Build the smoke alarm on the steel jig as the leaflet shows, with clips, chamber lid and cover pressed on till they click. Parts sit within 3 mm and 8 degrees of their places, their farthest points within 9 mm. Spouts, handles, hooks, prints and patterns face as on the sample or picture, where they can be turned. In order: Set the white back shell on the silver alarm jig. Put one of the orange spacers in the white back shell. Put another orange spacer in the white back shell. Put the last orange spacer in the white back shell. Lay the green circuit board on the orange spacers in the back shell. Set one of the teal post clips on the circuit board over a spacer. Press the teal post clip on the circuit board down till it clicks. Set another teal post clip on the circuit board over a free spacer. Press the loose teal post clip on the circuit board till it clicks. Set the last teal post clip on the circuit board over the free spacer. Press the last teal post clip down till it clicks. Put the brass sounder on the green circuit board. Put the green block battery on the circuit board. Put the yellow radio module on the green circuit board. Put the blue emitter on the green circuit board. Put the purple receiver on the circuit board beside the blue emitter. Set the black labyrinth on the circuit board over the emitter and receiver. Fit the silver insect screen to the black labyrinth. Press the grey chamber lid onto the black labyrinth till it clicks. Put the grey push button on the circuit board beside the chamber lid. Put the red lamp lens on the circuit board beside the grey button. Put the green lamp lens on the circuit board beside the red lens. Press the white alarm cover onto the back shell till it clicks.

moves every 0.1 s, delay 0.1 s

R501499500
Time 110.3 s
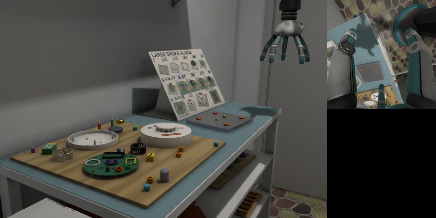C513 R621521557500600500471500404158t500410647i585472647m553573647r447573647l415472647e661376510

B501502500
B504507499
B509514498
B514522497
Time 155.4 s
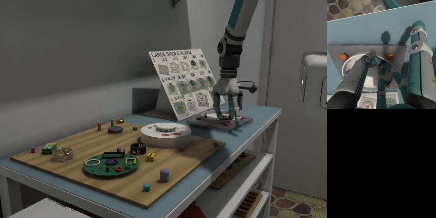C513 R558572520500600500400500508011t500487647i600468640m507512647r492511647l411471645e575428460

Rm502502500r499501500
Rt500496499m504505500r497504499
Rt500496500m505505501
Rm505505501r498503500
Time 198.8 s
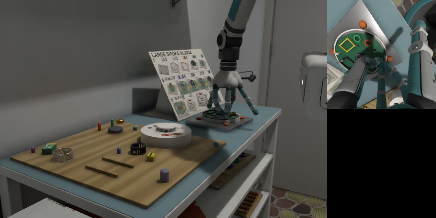C513 R558565520500600500435500424009t500488646i600467640m508510646r493510647l411471645e575424457

hold
hold
R501500498
R501501498
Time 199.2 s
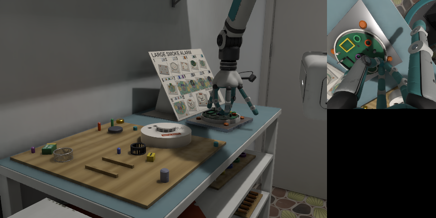C513 R558565520500600500435500424009t500488646i600467640m508510647r493510647l411471645e575424457

R500503499
R500504499
R500505499
R501504499
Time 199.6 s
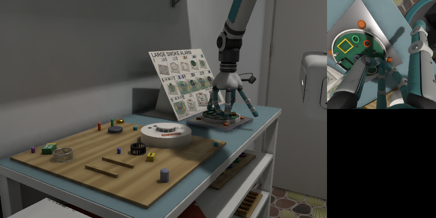C513 R558567520500600500435500424009t500488646i600467640m508510647r493510647l411471645e575425458

R501502499
hold
hold
Rt500506497m496495497r504494496
Rt500502499m499498499r501498499
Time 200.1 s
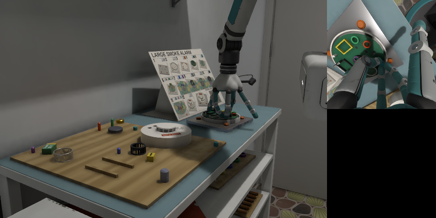C513 R558568520500600500435500424009t500488646i600467640m508510647r493510647l411471645e575426458

Rt500499500m500501500r500501500
Rm501501500r500501500
Rr500501500
Rt500499500m501501500r499501500
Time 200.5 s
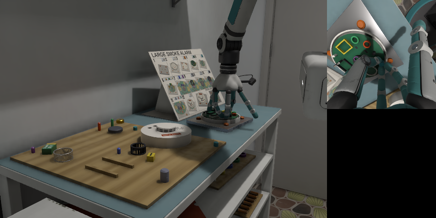C513 R558568520500600500435500424012t500486647i600467640m509511647r492511648l411471645e575426458

Rt500497500m502503500r498502500
Rt500494499i504499497m503504499r496504499l492498496
Rt500496500i507498495m502503500l487496492
Rt500498500i510497492r498502500l483495489
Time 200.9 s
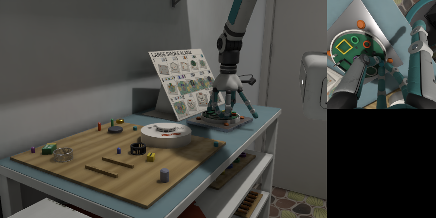C513 R558568520500600500435500424017t500483647i601467639m510513647r491513647l410470645e575426458

Ri509497493r499501500l485495489
R500497499i506498494l489497492
R500495499l493498494
R501496499i504499496l495499496
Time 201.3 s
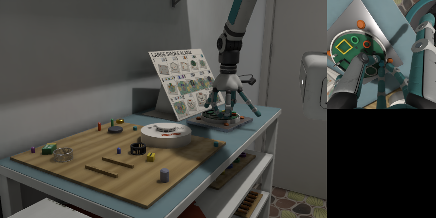C513 R558568520500600500435500424022t500481647i610464632m512515647r489515647l392465633e575426458

R502498499i502499498
R502494499i502499498
R501489499i502499498
R500491499i504499496
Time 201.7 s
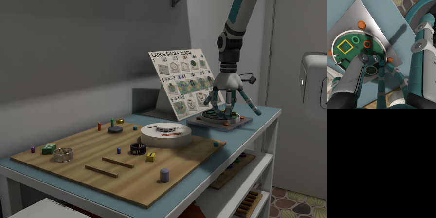C513 R558566520500600500435500424022t500481647i609464633m512515647r489515647l387464629e575425458

Ri504499496
hold
R501499499t500502500i504499496m498498500r501499500
Rt500505500m496496500r503496500
